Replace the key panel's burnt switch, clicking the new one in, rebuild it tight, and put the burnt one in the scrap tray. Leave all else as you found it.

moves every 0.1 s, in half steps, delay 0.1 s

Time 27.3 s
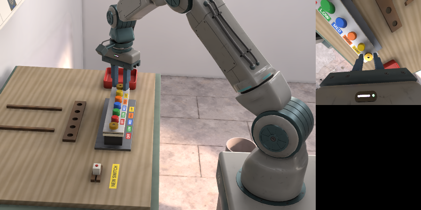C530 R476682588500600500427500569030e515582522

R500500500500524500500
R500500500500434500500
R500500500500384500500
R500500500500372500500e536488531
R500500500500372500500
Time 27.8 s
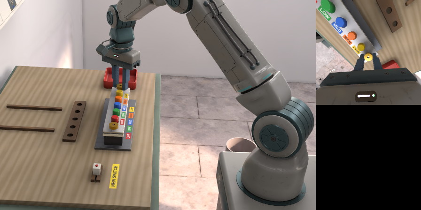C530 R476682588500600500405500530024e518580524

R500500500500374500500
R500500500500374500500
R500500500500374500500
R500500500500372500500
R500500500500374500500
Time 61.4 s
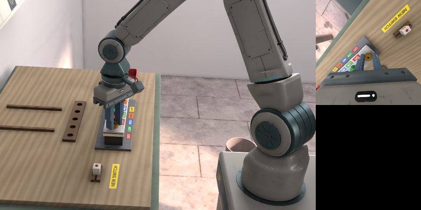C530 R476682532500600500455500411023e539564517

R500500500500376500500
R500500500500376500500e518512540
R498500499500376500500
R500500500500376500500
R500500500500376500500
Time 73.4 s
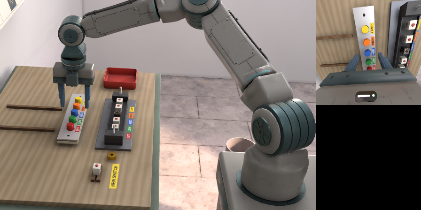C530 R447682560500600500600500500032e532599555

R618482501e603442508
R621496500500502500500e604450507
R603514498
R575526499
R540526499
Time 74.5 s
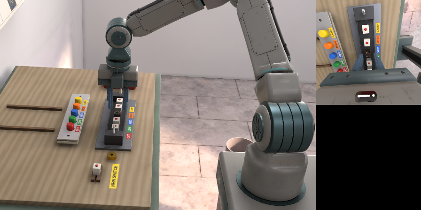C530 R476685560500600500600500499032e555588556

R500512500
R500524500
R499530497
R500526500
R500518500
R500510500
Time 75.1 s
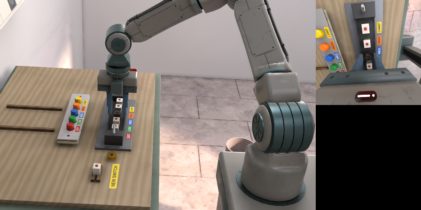C530 R476690560500600500600500499032e554590558

hold
hold
R500500500500500500468
hold
hold
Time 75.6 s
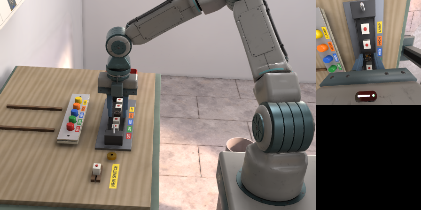C530 R476691560500600500600500499018e553591558

hold
R500498500
R500496500
R500494500
R500488500
R500484500
R500482500
R500494500
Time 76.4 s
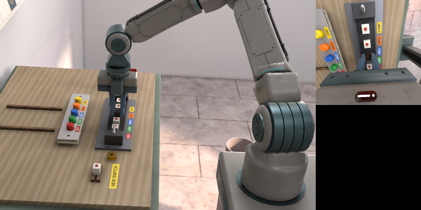C530 R476689560500600500600500499017e554589557

hold
hold
hold
R500480500
R501456503e515486493
R502432520e522482491
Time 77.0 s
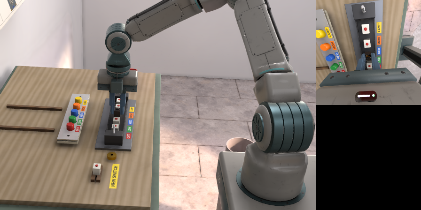C530 R475686560500600500600500499017e555588556

R500426542e521486495
R497448575e510506508
R496478602e500530523
R495498617e491546531
R495502619e485548531
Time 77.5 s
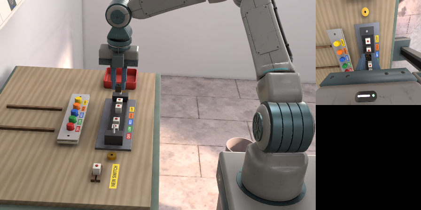C530 R475674577500600499600500499017e557591559

R495502617e479550529
R496502619e472552526
R496502619e465556522
R495500617e453562520
R493506616e440574515
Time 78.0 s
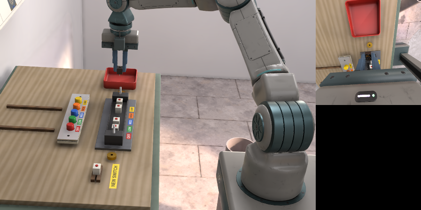C530 R474674607500600499600500499017e549606566

R495520611
R498554580
R497582544
R499584516
R499566504
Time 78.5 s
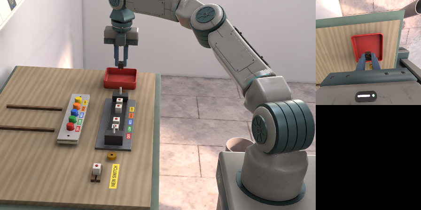C530 R473686627500600499600500499017e538624568

R500538500
R500518500
hold
hold
hold
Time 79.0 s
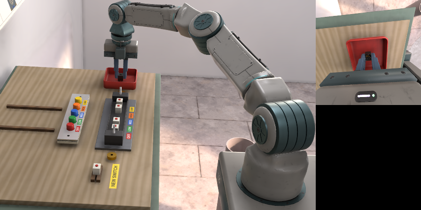C530 R473693628500600500600500499017e538626569

R501500498500500500517
hold
R500498500
hold
R498490499
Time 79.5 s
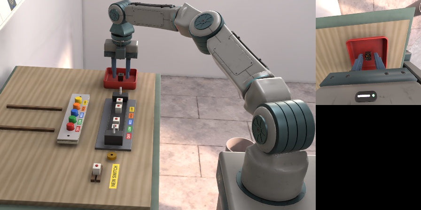C530 R473693628500600500600500499034e538625569

R500472500
R499450497
R499432491
R497436465500498500504e523452495
R496452427e550432496
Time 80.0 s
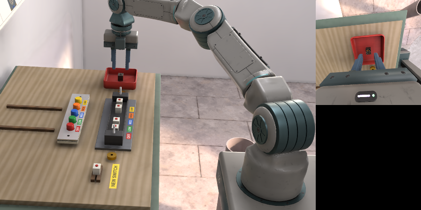C530 R473681625500600500600500500036e540618568

R496474395500500500500e561424494
R495488380e553426487
R495498375e542436483
R495500375e529442478
R495500375e519448475
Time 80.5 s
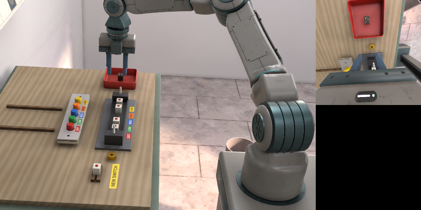C530 R472678596500600500600500500038e552600564

R495500375e511452474
R495500375e505456472
R494500377e497458471
R492500377e492462470
R492500377e488464468
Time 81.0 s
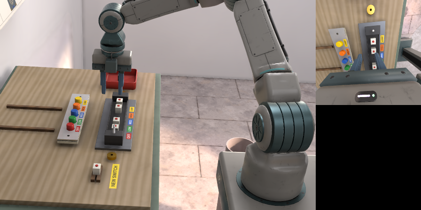C530 R470678564500600500600500499038e553589556

R495500375e482466466
R494498377e478468465
R494498377e475472464
R494500377e471474462
R494500377e465476460
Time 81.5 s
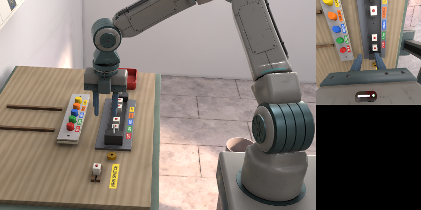C530 R469678533500600500600500499038e547581547

R494500377e461478459
R494502377e457484460
R493508379
R495524399
R497548431
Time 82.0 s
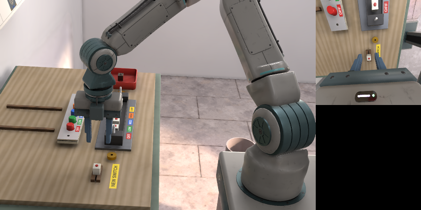C530 R467680502500600500600500500038e535576536

R500552464
R500534487
R501512498
hold
R500500500
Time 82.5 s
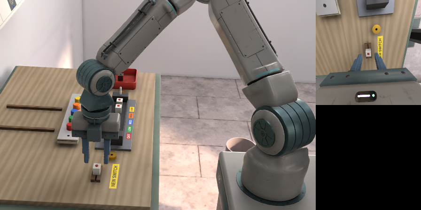C530 R467687498500600500600500499038e530579535

hold
R500500500
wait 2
R500512500
R502524501500502500500
R502528501
R502524501
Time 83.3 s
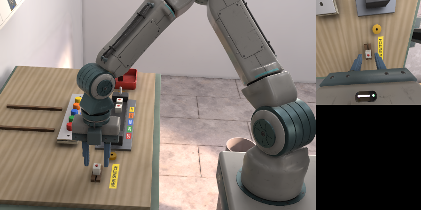C530 R467691498500600500600500499038e528580535

R500516500
R498510499
hold
hold
R502500501500500500462
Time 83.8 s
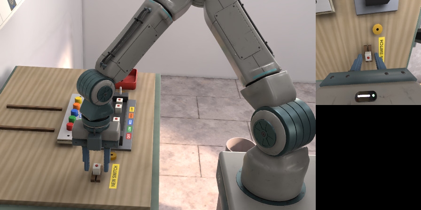C530 R467694498500600500600500499038e527581535

hold
R500500500
hold
hold
hold
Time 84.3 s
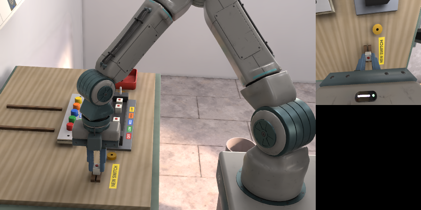C530 R467694498500600500600500499017e527581535

R500478500e513496505
R501452503
R502420511
R503406527
R509426560
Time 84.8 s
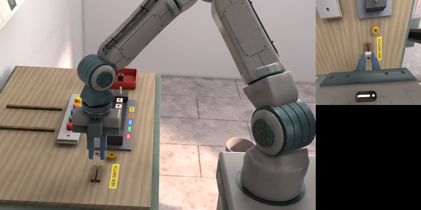C530 R468680500500600500600500499017e535576535

R511460595e558496533
R514486617e554510546
R517496622e549516547
R517500620
R515500622
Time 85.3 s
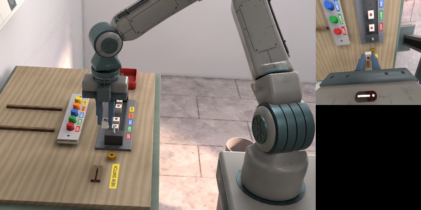C530 R471674528500600500600500499017e549577545

R515500622
R515502620e534528537
R515512613
R514526600
R508546562500498500500
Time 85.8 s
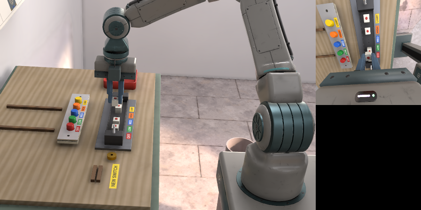C530 R475676557500600499600500499017e557585554

R502560524
R499548502
R499524497502500501500
R501506498
hold
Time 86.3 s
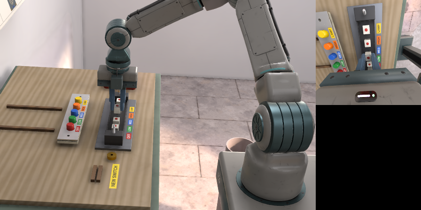C530 R476686560500600500600500500017e555589557

hold
hold
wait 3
R500506500
R503514499
R503516499
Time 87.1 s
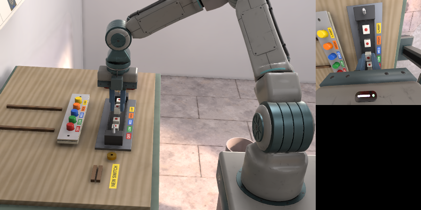C530 R476687560500600500600500499017e555589557

R500512500e499510508
R500510500
R500510500
R500510500
R500510500
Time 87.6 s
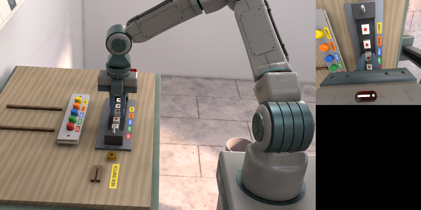C530 R476690560500600500600500500017e554591558

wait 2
R500502500
hold
R500504500
R500510500
R500518500
R500526500
R500532500
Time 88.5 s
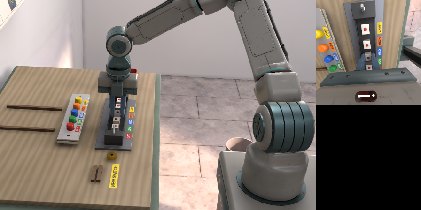C530 R476691560500600500600500500017e554591559

R500532500
hold
R502520501
R502508501
R502500501
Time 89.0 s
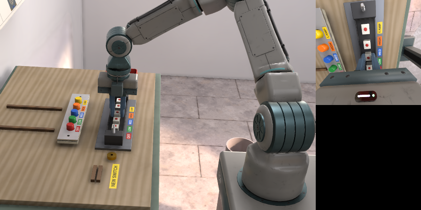C530 R476691560500600500600500500017e554591558

R500496500
R500494500
hold
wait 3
R500494500500500500515
hold
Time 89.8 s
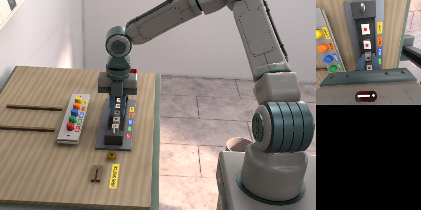C530 R476691560500600500600500500022e554591558

hold
hold
R502494501
R502484501
R494468500
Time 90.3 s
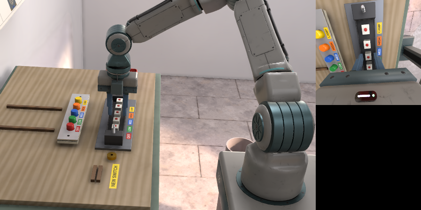C530 R476688560500600500600500499032e555590558

R482452498e499490491
R454454499500500500540e475502493
R417472501500500500540e437524497
R389492502500500500531e410542498
R381502501e398552494
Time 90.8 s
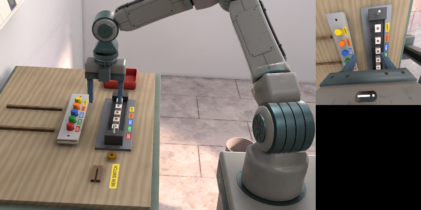C530 R460680560500600499600500499077e544593556

R399512499e410552492
R428532500
R460540501
R483528500
R496510501
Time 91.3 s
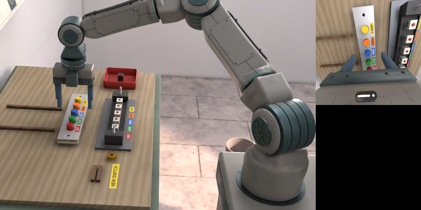C530 R444686560500600500600500499077e529603555

hold
hold
hold
R501500498
hold
R500500500
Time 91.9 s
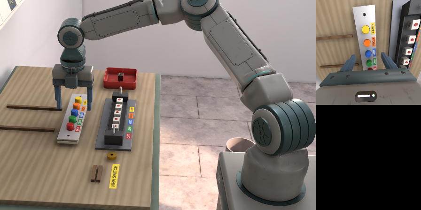C530 R444687560500600500600500499077e529603555

hold
hold
R500518500
R501536498501498498500
R501544498
R500538500500500500500
